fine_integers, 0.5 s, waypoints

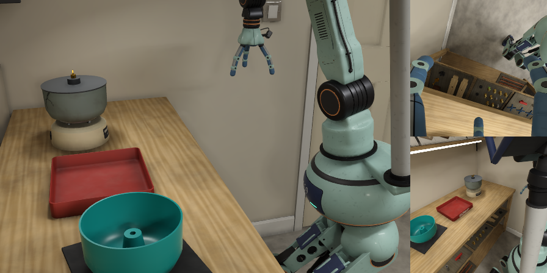R 149 -390 194, 0 0 -100, 0 100 0, 142, tips 0 -82 147, 71 41 147, -71 41 147. Base. Camera 538 1146 585, -13 -91 -38, -99 15 0
14900,-38972,19401,4,-31413,10,14210,0,-8181,14668,7072,4075,14675,-7071,4075,14675,0,0,0

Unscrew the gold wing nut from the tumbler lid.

14883,-38954,19407,9,-31415,11,14210,0,-8180,14669,7071,4074,14675,-7071,4075,14675,6121,-7528,596
